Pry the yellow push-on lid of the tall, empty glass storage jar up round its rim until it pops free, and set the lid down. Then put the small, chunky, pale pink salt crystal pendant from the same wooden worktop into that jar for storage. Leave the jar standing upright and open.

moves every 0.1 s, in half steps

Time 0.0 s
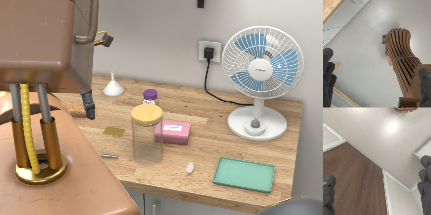C533 R583679375500600500451500587126t500425645i523574647m500574647r477574647e528583321 L452658504500600500548500413126t500576645i523426647m500426647r477426647e373623526

hold
L501498501
L506498506500500497500
L513494515500502494500
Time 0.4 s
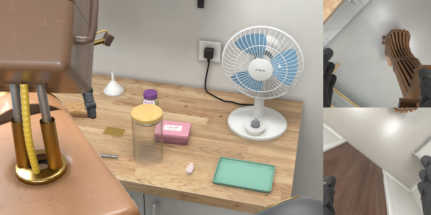C533 R583679375500600500451500587126t500425645i523574647m500574647r477574647e528583321 L453657505501600500548499412126t500576645i523426647m500426647r477426647e373623526

L523490528503504491500
L531488540503504489500
L539486548504504484500
L547486561504504482500
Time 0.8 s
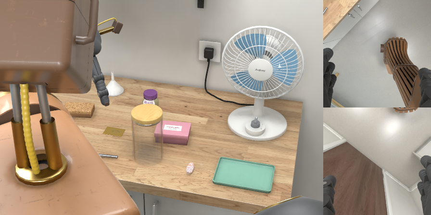C533 R583679375500600500451500587126t500425645i523574647m500574647r477574647e528583321 L461654515511599502545497411126t500576645i523426647m500426647r477426647e376627531

L553486572505504480500
L556488583505504480500
L558492593505500480500
L558498602507498479500
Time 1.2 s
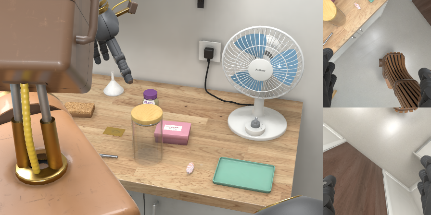C533 R583679375500600500451500587126t500425645i523574647m500574647r477574647e528583321 L474652534526597504543493410126t500576645i523426647m500426647r477426647e383636538

L557508612507496481500
L555520619507494484500e540562527
L550534622507492487500e546568527
L543550621504490490500e550576523
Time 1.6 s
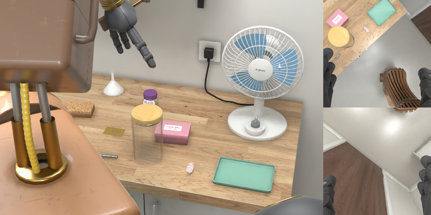C533 R583679375500600500451500587126t500425645i523574647m500574647r477574647e528583321 L485658560536593508546490412126t500576645i523426647m500426647r477426647e393651546

L536564619504488496500e547578517
L527578614504486498500e546572510
L520592604503486503500e543570505
L511604593502486507500e541570500
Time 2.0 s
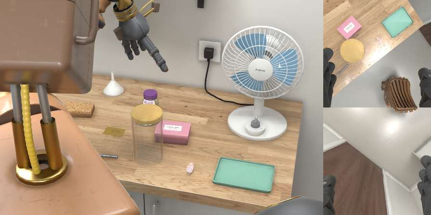C533 R583679375500600500451500587126t500425645i523574647m500574647r477574647e528584321 L490676584535593512554491416126t500576645i523426647m500426647r477426647e403668548

R499498499 L505610582500488511500e540568496
L499614568500490514500
L494614552499492516500
L491608538499492516500
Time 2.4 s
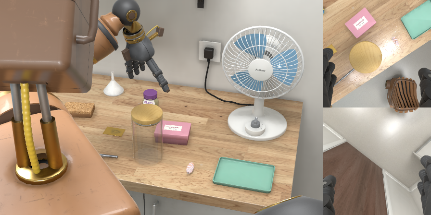C533 R583679375500600500451500587126t500425645i523574647m500574647r477574647e528583321 L490701598524596512560495420126t500576645i523426647m500426647r477426647e412682547

L489598529498494514500
L488586519498496514500
L489570512499498513500
L490552507499498510500
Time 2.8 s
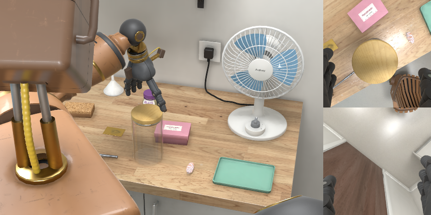C533 R583679375500600500451500587126t500425645i523574647m500574647r477574647e528583321 L487719602514598510563499422126t500576645i523426647m500426647r477426647e417691544

L493534504
L496518502500498503500
hold
hold
hold
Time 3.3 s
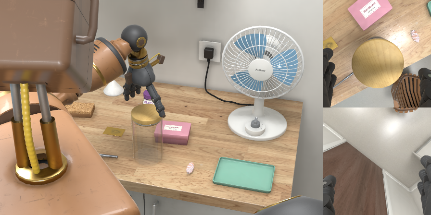C533 R583679375500600500451500587126t500425645i523574647m500574647r477574647e528583321 L486723602512599510563500423126t500576645i523426647m500426647r477426647e418693543

hold
hold
L500512497t500497500i500503500m500503500r500503500
L498526496t500495500i500505500m500505500r500505500
L498530496t500495500i500505500m500505500r500505500
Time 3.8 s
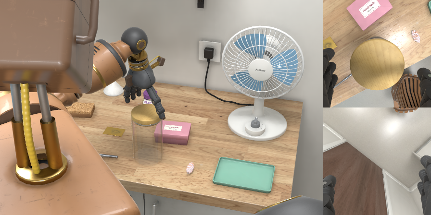C533 R583679375500600500451500587126t500425645i523574647m500574647r477574647e528583321 L486725602512599510563500423126t500573645i523429647m500429647r477429647e417694543

L497528497t500496500i500504500m500504500r500504500
L499524499t500496500i500503500m500503500r500503500
L500518500t500498501i500501500m500501500r500501500
L500510500t500493502i500504501m500504501r500504501
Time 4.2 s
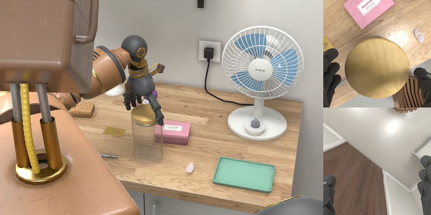C533 R583679375500600500451500587126t500425645i523574647m500574647r477574647e528583321 L486731601512599510563500423117t500568645i523433647m500433647r477433647e416696542

Lt500501500i500501500m500501500r500501500
Lt500495501i500503501m500503501r500503501
Lt500501498i500499499m500499499r500499499
Lt500498500i500501500m500501500r500501500
Lt500503499i500498499m500498499r500498499
Lt500497499i500504499m500504499r500504499
Lt500496499
Li500505500m500505500r500505500
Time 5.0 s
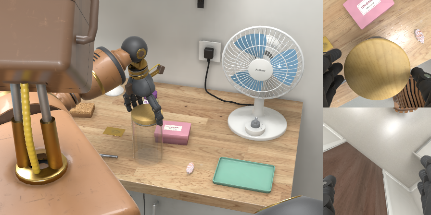C533 R583679375500600500451500587126t500425645i523574647m500574647r477574647e528583321 L486731601512599510563500423105t500563645i523439646m500439646r477439646e416696541

Lt500497500i500506500m500506500r500506500
Lt500498500i500506500m500506500r500506500
Lt500498500i500505500m500505500r500505500
Lt500497500i500506500m500506500r500506500
Lt500497500i500506500m500506500r500506500
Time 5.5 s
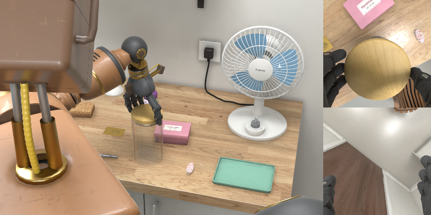C533 R583679375500600500451500587126t500425645i523574647m500574647r477574647e528583321 L486731601512599510563500423097t500560645i523446646m500445646r477446646e416696541

Lt500496500i500506500m500501500r500506500
Lt500496499i500506500r500506500
Lt500501499i500506500r500506500
Lt500496501i500503501m500505501r500503501
Lt500485502i500507501m500509501r500507501
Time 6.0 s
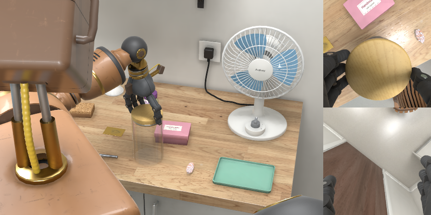C533 R583679375500600500451500587126t500425645i523574647m500574647r477574647e528583321 L486731601512599510563500423095t500559645i523451647m500446646r477451647e416696541

Lt500474500i500510500m500513500r500510500
Lt500473500i500512500m500514501r500512500
L500498500501500501500t500472499i500514499m500516500r500514499
L500498500503500503500t500473499
L501496499506500506500
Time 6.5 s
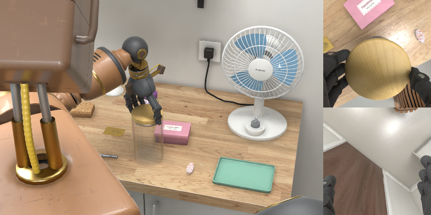C533 R583679375500600500451500587126t500425645i523574647m500574647r477574647e528583321 L486731601511599511563501423092t500557645i523452647m500447647r477452647e417696541

L501494499506500506500
L500494497507500504500
L499492499
L497492500499500499500
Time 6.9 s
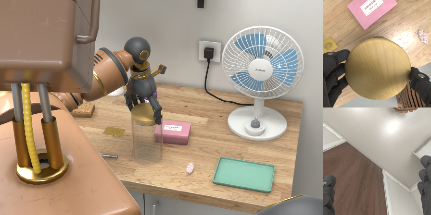C533 R583679376500600500451500587126t500425645i523574647m500574647r477574647e528583321 L486730601508599515563506423092t500557645i523452647m500447647r477451647e417697541

R499498499 L497490500493500496500
L500490500491502495500
R501500499 L503488500494502494500
L501484499
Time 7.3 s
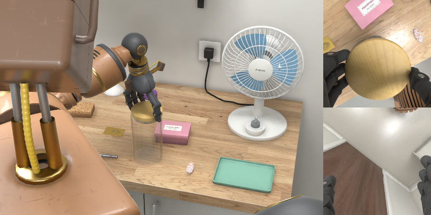C533 R583679376500600500451500587126t500425645i523574647m500574647r477574647e528584321 L486728601512599510563500422092t500557645i523452647m500447647r477452647e417695542

R499500499 L499480499
L497478500
L497480500
L499486501
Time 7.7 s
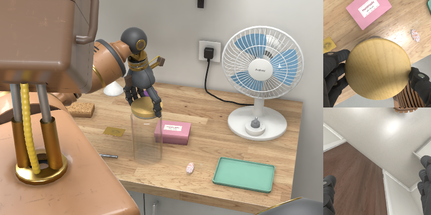C533 R583679375500600500451500587126t500425645i523574647m500574647r477574647e528583321 L486724601513599510563500422092t500557645i523452647m500447647r477451647e417693543

L500492500
hold
hold
hold
hold
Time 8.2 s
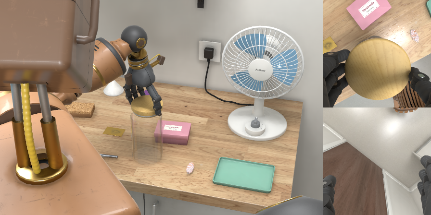C533 R583679375500600500451500587126t500425645i523574647m500574647r477574647e528583321 L486723601512599510563500422092t500557645i523452647m500447647r477451647e417693543

hold
L497498500
hold
hold
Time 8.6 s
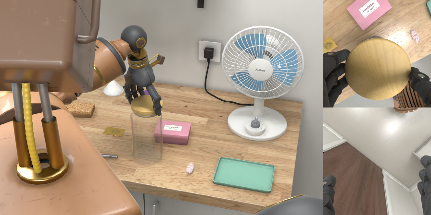C533 R583679376500600500451500587126t500425645i523574647m500574647r477574647e528583321 L486723602512599510563500422092t500557645i523452647m500447647r477451647e417693543

R496498496
R497498497
L496498502501498501500
R504500504 L478500512504498504500
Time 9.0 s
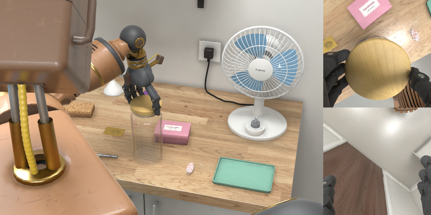C533 R582679375500600500451500587126t500425645i523574647m500574647r477574647e528583321 L485722601512599510563500423092t500557645i523452647m500447647r477451647e416693543

L450502524506496508500
L422500533509494514500
L405500539510492515500
L401506541509488514500
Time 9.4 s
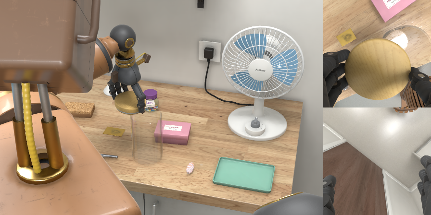C533 R583679376500600500451500587126t500425645i523574647m500574647r477574647e528583321 L470723608502599517566511426092t500557645i523452647m500447647r477452647e405684544

L402518539506486514500
L410536539503484511500
L418552538500480506500
L426568534497478500500
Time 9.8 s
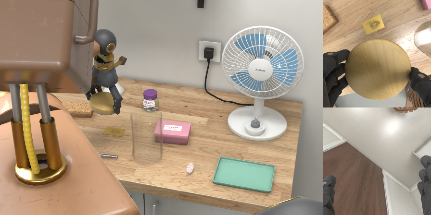C533 R583679375500600500451500587126t500425645i523574647m500574647r477574647e528583321 L450731617493598519574518435092t500557645i523452647m500447647r477452647e395674544

L433580530497476494500
L444590524498472487500
L454594520498470482500
L464592515498472482500
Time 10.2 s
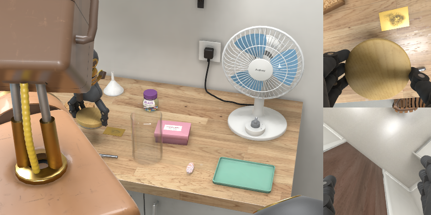C533 R583679375500600500451500587126t500425645i523574647m500574647r477574647e528583321 L438750623498599515587509451092t500557645i523452647m500447647r477452647e394679542

L473586511498474482500
L483574506501480487500
L492558503503490494500
L496538502501496499500
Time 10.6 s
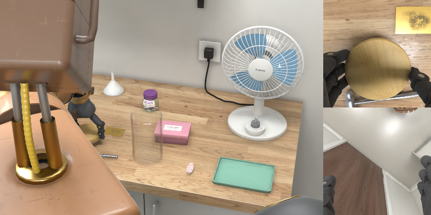C533 R583679375500600500451500587126t500425645i523574647m500574647r477574647e528583321 L434767624506599515593500464092t500557645i523452647m500447647r477451647e397689539

L500522500
L500510500
hold
R500500500
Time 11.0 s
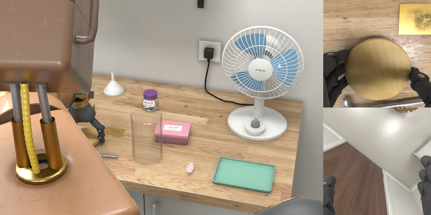C533 R583679375500600500451500587126t500425645i523574647m500574647r477574647e528583321 L433770624506599515593500465092t500557645i523452647m500447647r477452647e399691539

hold
Lt500497501i500492500m500494500r500492500
Lt500500502i500489499m500495500r500489499
Lt500497502i500487498m500487497r500487498
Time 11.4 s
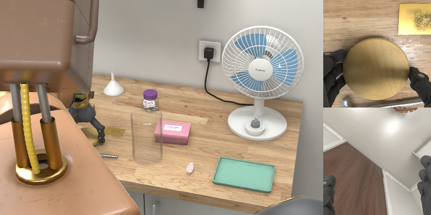C533 R583679375500600500451500587126t500425645i523574647m500574647r477574647e528583321 L434770624506599515593500465097t500557646i523444646m500442647r477444646e399691539

Lt500496503i500488498m500487497r500488498
Lt500499502i500495500m500487496r500495500
Lt500504501i500500501m500487496r500500501
Lt500509499m500488496
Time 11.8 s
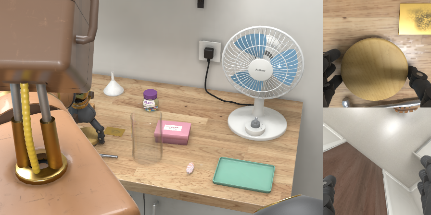C533 R583679375500600500451500587126t500425645i523574647m500574647r477574647e528583321 L433770624506599515593500465112t500556648i523438646m500427642r477438646e399691539

Lt500510498i500503501m500490496r500503501
Lt500510498i500501501m500492497
Lt500509498m500494498r500501501
Lt500508498
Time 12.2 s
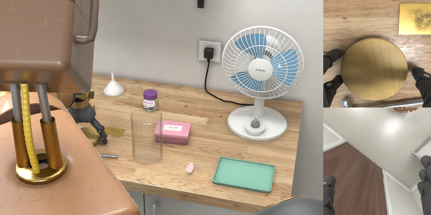C533 R583679375500600500451500587126t500425645i523574647m500574647r477574647e528583321 L434770624506599515593500465126t500567646i523439647m500417639r477439647e399691539

Lm500496499
Lm500496499
L500494500m500496499
L501472501m500495498
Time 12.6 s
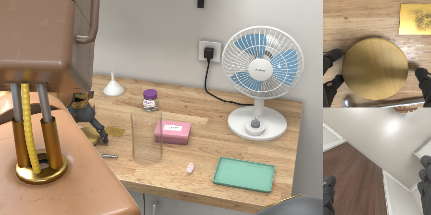C533 R583679376500600500451500587126t500425645i523574647m500574647r477574647e528583321 L433769625505599515594500465126t500571645i523439647m500412637r477440647e398691539

R499498499 L507448504500500497500m500495498
L532442519503494491500m500495497
R500500497 L558448535505488486500m500495497
L568460545507482479500m500495497
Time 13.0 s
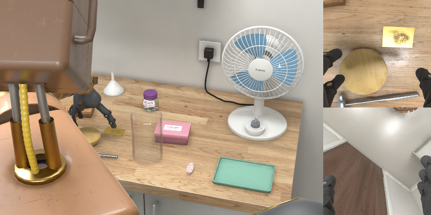C533 R583679375500600500451500587126t500425645i523574647m500574647r477574647e528584321 L442757630512598518595493470126t500571645i523439647m500406634r477440647e400688541

L566472549506478473500
L562476551506476473500m500497498
R499498501 L559476551506474473500m500497498
L564476549506474473500m500497498
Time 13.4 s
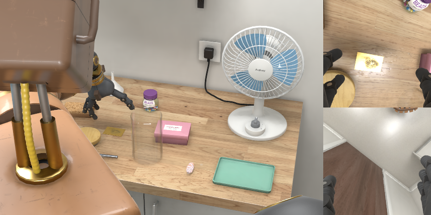C533 R583679375500600500451500587126t500425645i523574647m500574647r477574647e528583321 L456752641528592526596474488126t500571645i523439647m500401632r477440647e414690544

L576478545508476474500m500497498
L591480534508482477500m500497498
L601484519509490481500m500497498
L605486500507496487500
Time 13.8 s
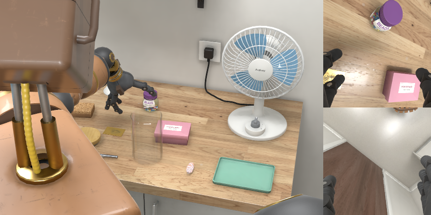C533 R583679376500600500451500587126t500425645i523574647m500574647r477574647e528583321 L477748647539585534591459496126t500571645i523439647m500397629r477440647e429689546

R499500499 L604490483501502490500m500499499
L602492470497506492500
L599494459494508494500
L595496452493508496500
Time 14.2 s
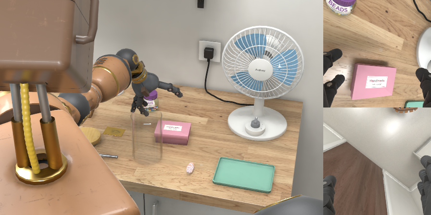C533 R583679375500600500451500587126t500425645i523574647m500574647r477574647e528583321 L499746640545584530589455494126t500571645i523439647m500397628r477440647e439691544

L592498447490508496500
L588500440487510499500
L580504430484512502500
L569508419482514505500
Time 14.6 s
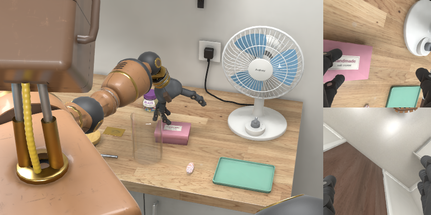C533 R583679376500600500451500587126t500425645i523574647m500574647r477574647e528583321 L518747626547587517588454492126t500571645i523439647m500397628r477440647e448694541

L558510409482516508500
R496498499 L543512403483518512500
L531518400485520513500
L524522402488520513500
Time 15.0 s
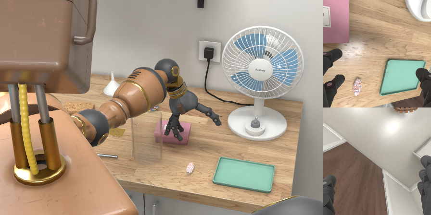C533 R582679375500600500451500587126t500425645i523574647m500574647r477574647e528583321 L527751604540592501590460484126t500571645i523439647m500397628r477440647e452701536

R503500503 L521522402490520513500
L519518405493520513500
L516516410495516509500
L511510428494512506500
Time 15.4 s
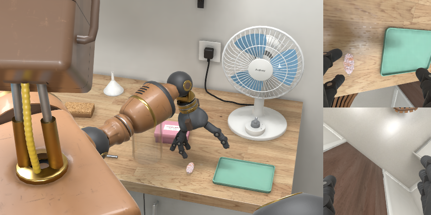C533 R583679375500600500451500587126t500425645i523574647m500574647r477574647e528583321 L531755584532594493591467474126t500571645i523439647m500397628r477440647e452710529

R497498497 L506506453
L504502479499504501500
hold
hold
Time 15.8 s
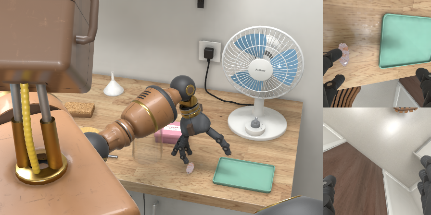C533 R583679375500600500451500587126t500425645i523574647m500574647r477574647e528583321 L532755580531595491591468472126t500571645i523439647m500397628r477440647e452713527

hold
L515508495
L531518491500498500500
L534526491
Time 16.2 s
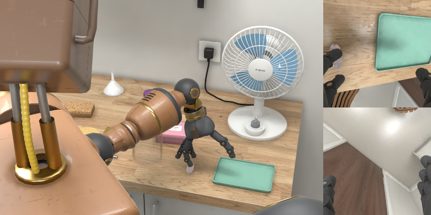C533 R583679375500600500451500587126t500425645i523574647m500574647r477574647e528583321 L536758579531595491591468473126t500571645i523439647m500397628r477440647e455713526

L527532495
L516534498
L504530501
L499522499
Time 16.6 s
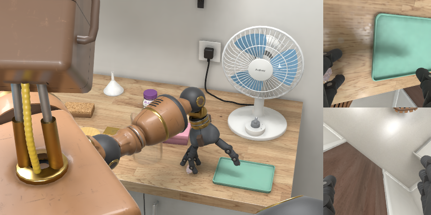C533 R583679375500600500451500587126t500425645i523574647m500574647r477574647e528583321 L539765579531595491591468473126t500571645i523439647m500397628r477440647e459712524

L499514499
L500506500
hold
hold
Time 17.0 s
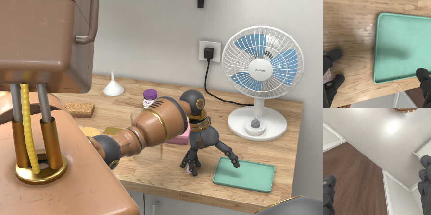C533 R583679375500600500451500587126t500425645i523574647m500574647r477574647e528583321 L539767579531595491591468473126t500571645i523439647m500397628r477440647e460713524

L499500499
Lm500505505
Lm500511509
Li500500499m500511509
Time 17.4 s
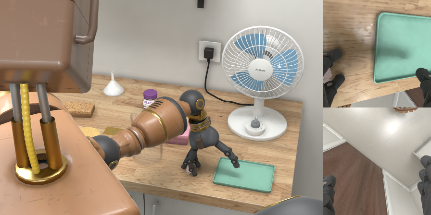C533 R583679375500600500451500587126t500425645i523574647m500574647r477574647e528583321 L538767579531595491591468473126t500571645i523439647m500403634r477440647e459713524

Lm500512509
Lm500512508
Li500498499m500512507r500499499
Li500496500m500511507r500497498
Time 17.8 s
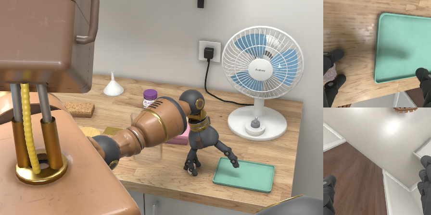C533 R583679376500600500451500587126t500425645i523574647m500574647r477574647e528583321 L538767579531595491591468473126t500571645i523442646m500409638r477442647e459713524

L500500500i500495500m500510506r500494498
L503500500r500491497
Li500492499r500489497
L501502499i500490498
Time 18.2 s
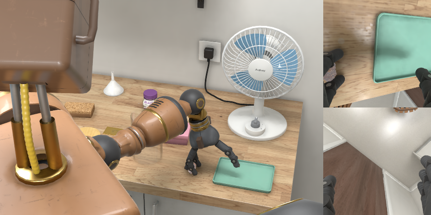C533 R583679375500600500451500587126t500425645i523574647m500574647r477574647e528584320 L539766579531595491591468473126t500571645i523440647m500409638r477439646e460713524

hold
hold
L497484500
L494462503
